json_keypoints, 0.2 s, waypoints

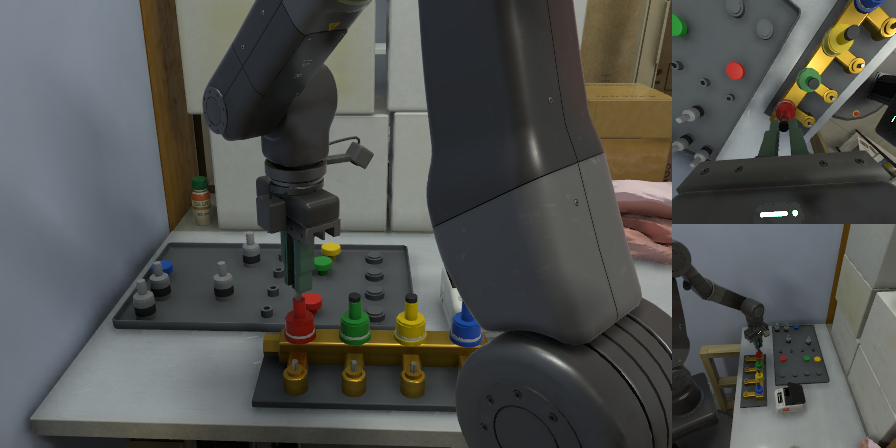R 448 82 879, 3 1 -100, -95 -29 -3, 13. Base. Camera -186 249 1228, 87 -30 -39, -33 -94 -1
{"arm": {"points": [444.4, 80.9, 998.5, 464.3, 86.9, 879.1, 432.4, 77.1, 878.0]}, "base": [0.0, 0.0, 0.000]}

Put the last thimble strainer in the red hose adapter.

{"arm": {"points": [444.0, 80.5, 996.0, 462.0, 86.0, 876.6, 433.6, 77.3, 875.6]}, "base": [-0.1, 0.0, 0.000]}
